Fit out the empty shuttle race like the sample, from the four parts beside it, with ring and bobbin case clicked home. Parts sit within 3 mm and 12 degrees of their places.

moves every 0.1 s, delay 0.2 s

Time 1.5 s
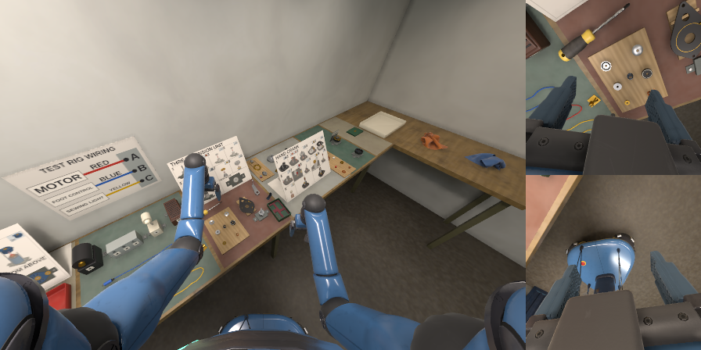C546 R546688338500600500600500500094e554654263 L436673374500600500600500500094e443638298

hold
R500502500 L500502500
R500509500e500509500 L500508500e500509500
R500517499e500518500 L500517500e500518500
R500523499e500522499 L500523500e500522499
R500525500e500521499 L500526500e500522499
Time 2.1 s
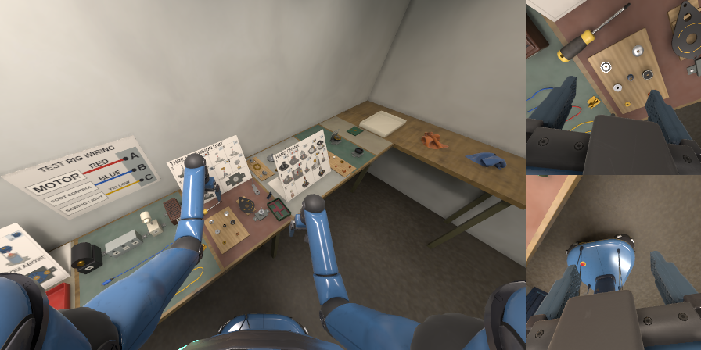C546 R546689338500600500600500500094e554654263 L436673375500600500600500500094e443638299

R500523500e500521499 L500523500e500521499
R500520500e500520500 L500520500e500520500
R500518500e500520501 L500518500e500519500
R500517500e500520501 L500516499e500520500
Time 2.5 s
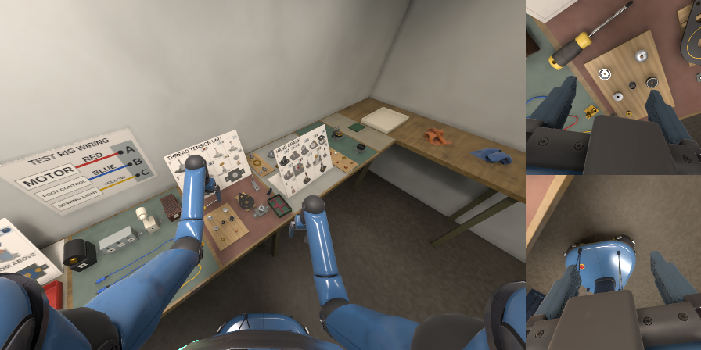C546 R546690338500600500600500500094e554655262 L436675375500600500600500500094e443638298

R500511500e500518502 L500511499e500517501
R500504500
hold
hold
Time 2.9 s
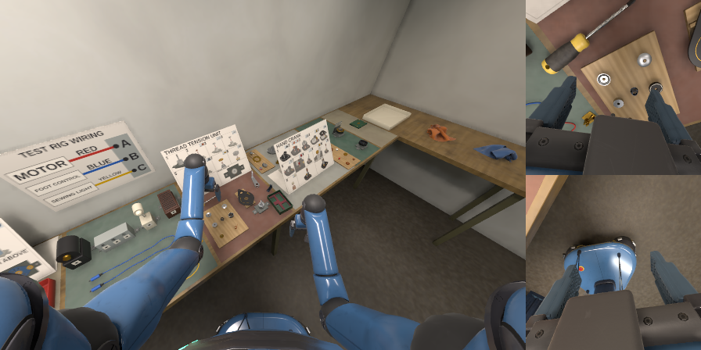C546 R546688338500600500600500500094e554654262 L436673374500600500600500500094e443638298

hold
hold
L491500495506501501460
L481500489512503503460
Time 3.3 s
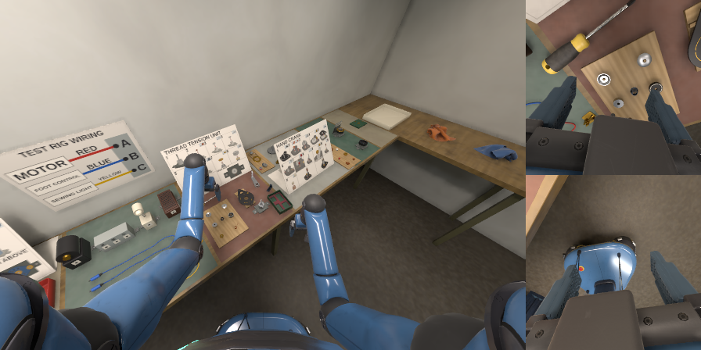C546 R546688338500600500600500500094e554654263 L436673374500600500600500500094e443638298

L471499480510504504460
L463498473505505504460
L460499470503505504460
L459499470503505504469
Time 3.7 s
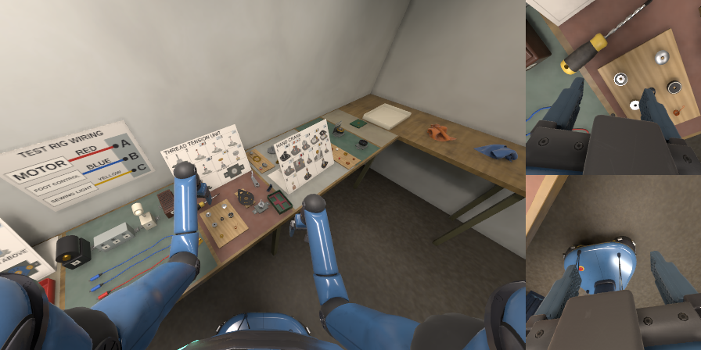C546 R546688338500600500600500500094e554654263 L424673366495599514600505494061e440645286

L459499470503506505500
L460499470502506505500
L461499471501505504500
L464499472501505503500
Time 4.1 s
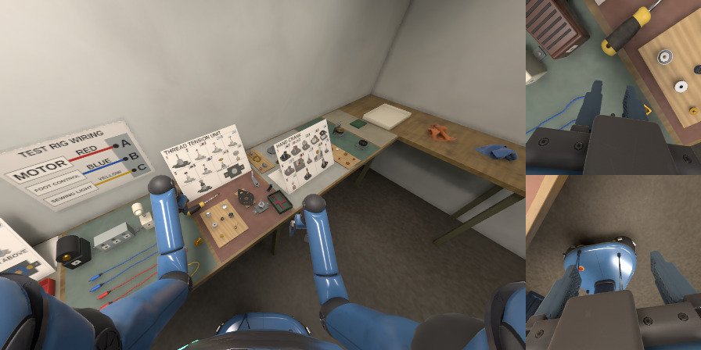C546 R546688338500600500600500500094e554654262 L406672352490598519598513486030e437650274

L472499478502504503500
L481499486502503502500
L490499494
L497500499500500501500
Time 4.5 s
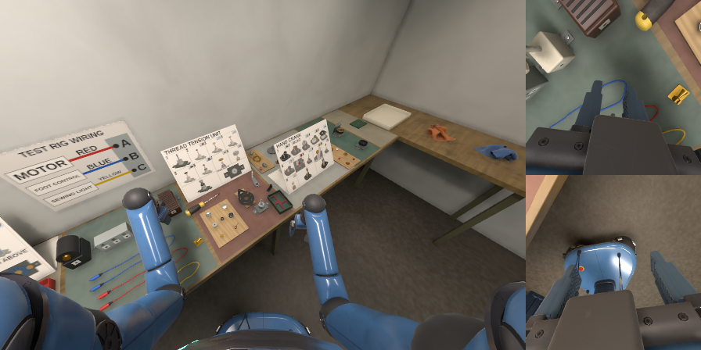C546 R546688338500600500600500500094e555654263 L393672343488597522597517480030e435652268

L500500500
hold
hold
B501502495
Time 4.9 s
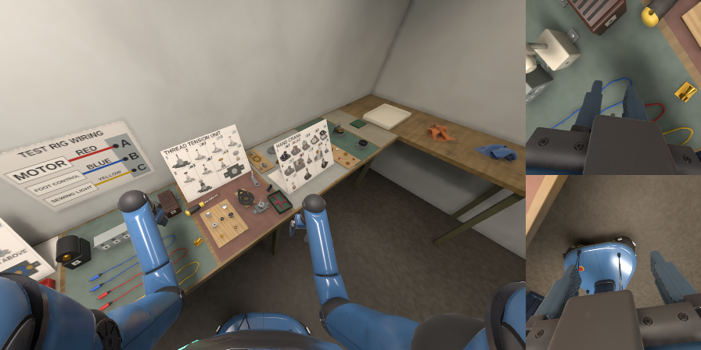C546 R546688338500600500600500500094e554654262 L392672342487597522596517480030e434652268

B504505485
B507509474
B510512464
B513515455
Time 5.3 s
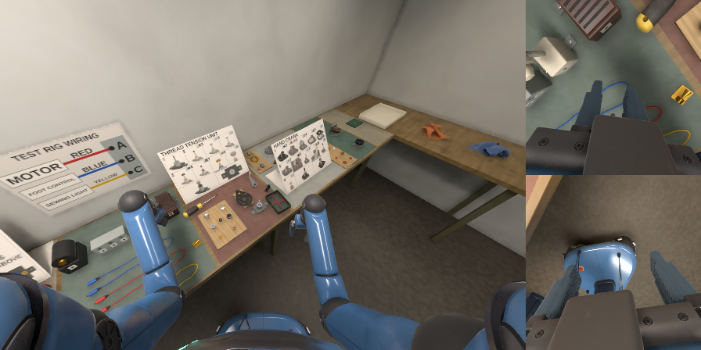C546 R546688338500600500600500500094e554655263 L392671343487597523596518480030e434652268

B515518447
B517520440
B519522434
B521523429
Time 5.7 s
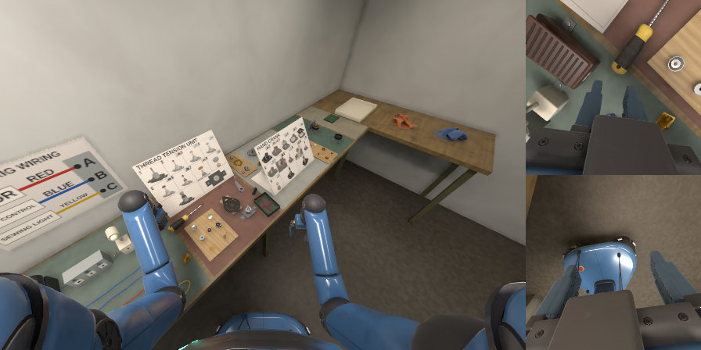C546 R546688338500600500600500500094e554654263 L392672342487597522596517480030e435652268

B521524426
B522525423
B522525423
B522524424
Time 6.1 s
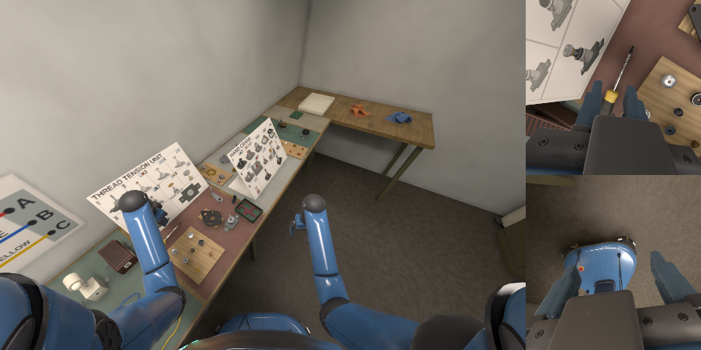C546 R546688338500600500600500500094e554654263 L392672342487597522596517480030e435652268

B521524426
B520523430
B519521435
B517519442
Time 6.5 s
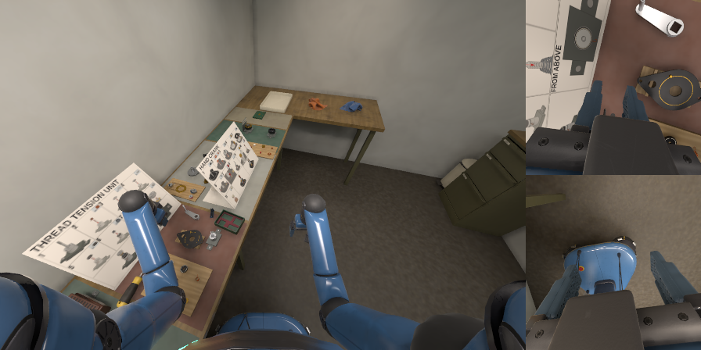C546 R546688338500600500600500500094e554654262 L392672342487597522596517480030e435652268

B514517449
B511514458
L501499499 B509511467
B506507477
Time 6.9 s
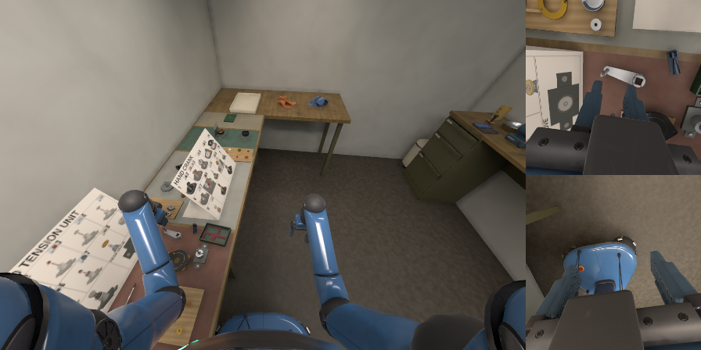C547 R546688338500600500600500500094e555654262 L392672342487597522596517480030e435652267

B503504488
hold
hold
hold
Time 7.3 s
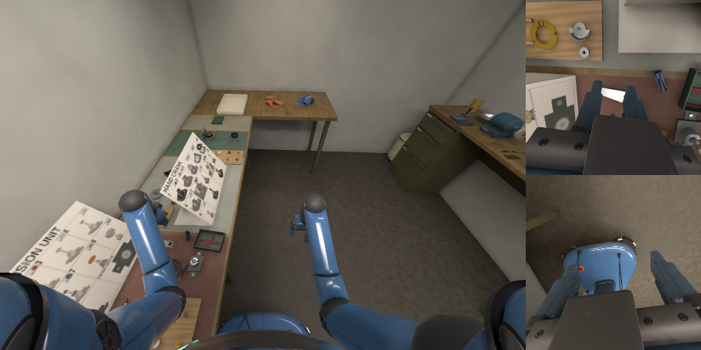C546 R546688338500600500600500500094e554654262 L392672342487597522596517480030e435652267

hold
hold
hold
L491502503498502499500
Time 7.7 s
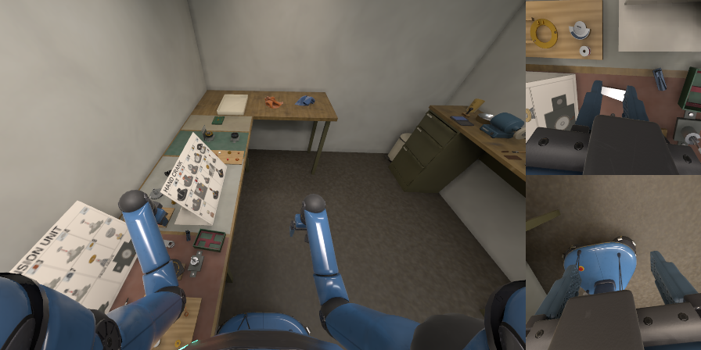C546 R546688338500600500600500500094e554654263 L392672342487597522596517480030e435652268

L480504506496503499500
L470507512494504498500
L464510518493506497500
L466510526493507497500
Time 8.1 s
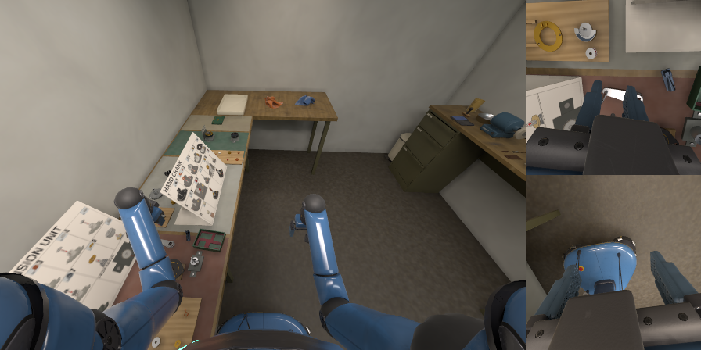C546 R546688338500600500600500500094e554654263 L384674346490598517596514475030e429649274

L473511533492507497500
L484512538492507497500
L494514537493506497500
L499515526495505498500
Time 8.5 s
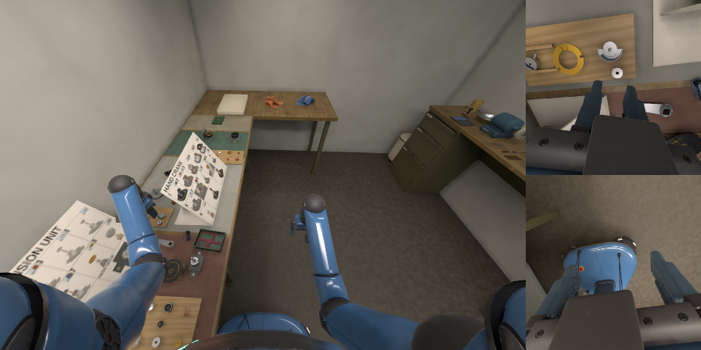C546 R546688338500600500600500500094e555654263 L373679359497600506593505463030e418637290

L500515513497504499500
L501509504
L500502500500501500500
hold
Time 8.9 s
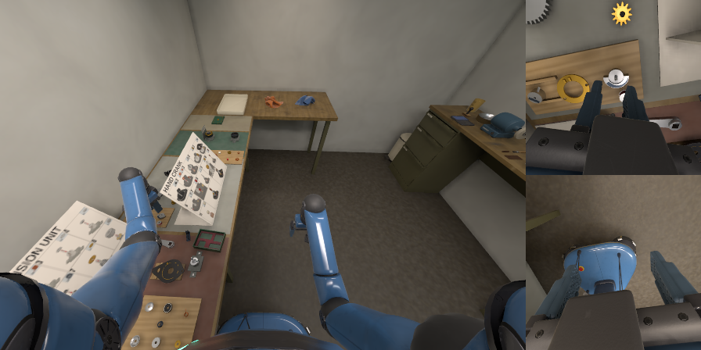C546 R546688338500600500600500500094e554654262 L372685366500600500591500458030e414629298

hold
L501505500500499500500
L502511499500497500500
L503513499500496500500
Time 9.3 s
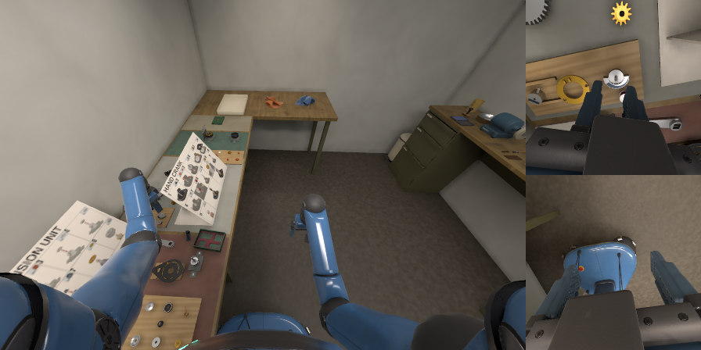C546 R546688338500600500600500500094e554654263 L372686366500600500591500458030e414629299

L502512499500497500500
L501513499
L501514499
L500510500
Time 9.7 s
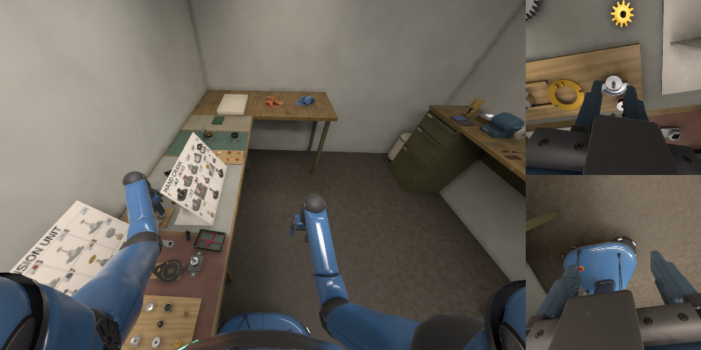C546 R546688338500600500600500500094e554654263 L373692366500600500592500462030e415629298

L500506500
L500503500
hold
hold
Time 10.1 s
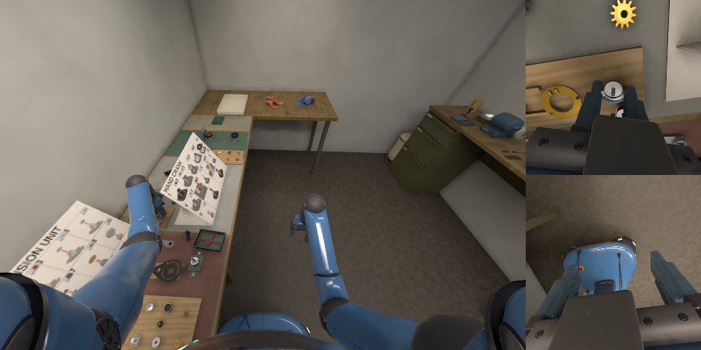C546 R546688338500600500600500500094e554654262 L373695366500600500592500462030e415629298

L500499499500499500470
hold
L500500500
hold
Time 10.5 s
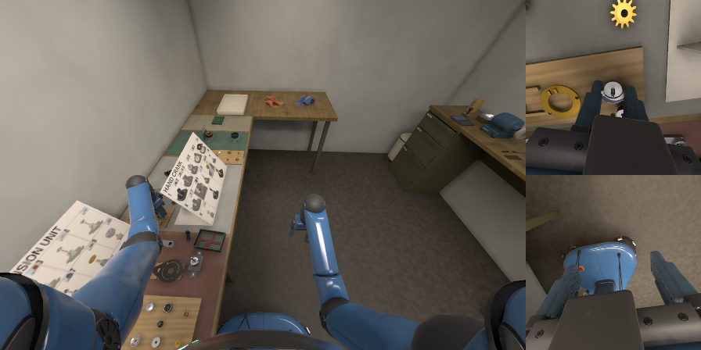C546 R546688338500600500600500500094e554654263 L373695366500600500593500463030e415629298

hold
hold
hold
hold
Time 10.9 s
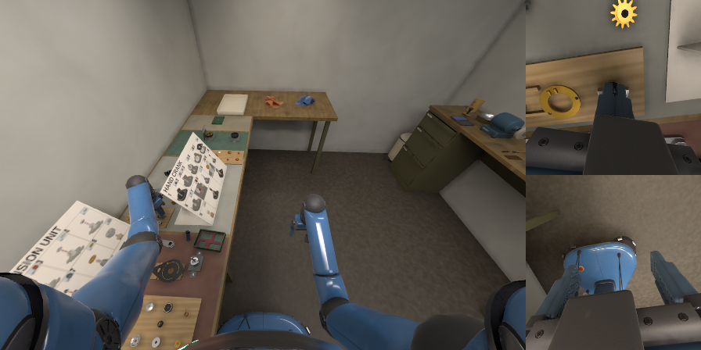C546 R546688338500600500600500500094e554654263 L373695366500600500593500463004e415629298

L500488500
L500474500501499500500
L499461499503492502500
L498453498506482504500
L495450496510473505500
